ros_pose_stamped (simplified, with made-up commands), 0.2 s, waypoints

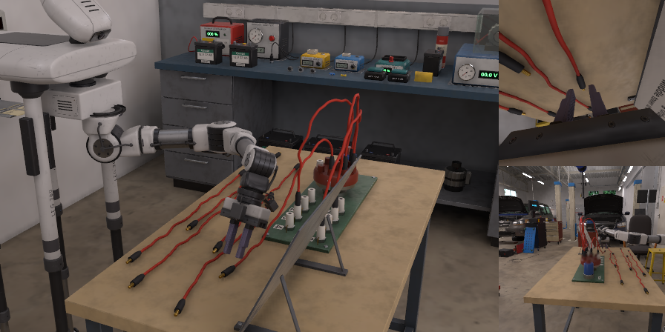R 791 -250 874, -10 -48 -87, 98 -20 -1, 26. Base. Camera 1331 -1377 1566, -38 86 -35, 91 41 0
pose: {position: {x: 0.7907, y: -0.2498, z: 0.8739}, orientation: {x: 0.747, y: 0.614, z: -0.198, w: 0.158}}
gripper: {position: 0.0265}
base: {forward: 0.0000, left: 0.0000, turn_left: 0.000}

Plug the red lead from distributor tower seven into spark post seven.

pose: {position: {x: 0.7902, y: -0.2609, z: 0.8539}, orientation: {x: 0.749, y: 0.612, z: -0.200, w: 0.157}}
base: {forward: -0.0002, left: -0.0005, turn_left: 0.000}
